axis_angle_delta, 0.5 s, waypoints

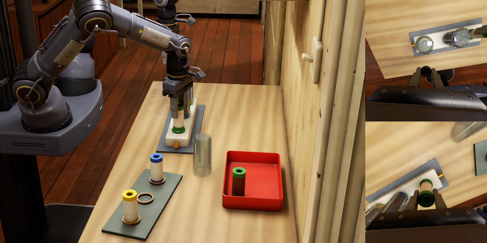R 482 -82 113, 0 0 -100, -40 -92 0, 35. L 416 134 211, 0 0 -100, -26 -97 0, 26. Base. Camera 700 -1549 839, -12 88 -46, 99 13 -1

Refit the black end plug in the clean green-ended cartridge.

right position: 0.0 0.1 0.0; rotation: -0.01 1.00 0.05 0.1; gripper: 5.6
left position: 0.0 0.0 0.0; rotation: 0.96 -0.19 -0.19 0.1; gripper: 0.0
base: 0.0 0.0 0.0
